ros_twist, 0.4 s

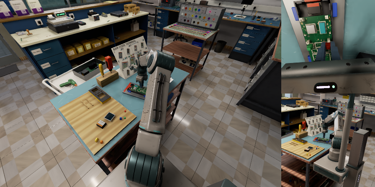R 512 -430 54, 0 0 -100, 38 -92 1, 12. Base. Camera -18 94 704, 51 -49 -70, -69 -72 0

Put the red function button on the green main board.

twist: {linear: {x: 0.000, y: 0.000, z: -0.001}, angular: {x: 0.00, y: 0.00, z: 0.00}}
gripper: {position: 0.023}
cmd_vel: {linear: {x: 0.000, y: 0.000}, angular: {z: 0.000}}
